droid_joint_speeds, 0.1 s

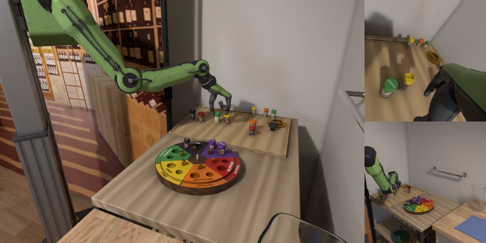R joints 27 12 73 -66 14, 624 -287 88, -4 -4 -100, 96 -29 -3, 27, tips 15 17 124, 15 76 126, 6 43 74, -10 40 66. Torso joints 889. Base. Camera 52 -1063 444, 41 83 -38, 89 -45 -2

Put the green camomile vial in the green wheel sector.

[0.13, -0.22, -0.25, 0.28, -0.24, 0.71, 0.000, 0.000, 0.000, 0.000, 0.000, 0.000, 0.000, 0.000, 0.000, 0.000, 0.000, 0.000, 0.000, 0.000, 0.000, 0.00]
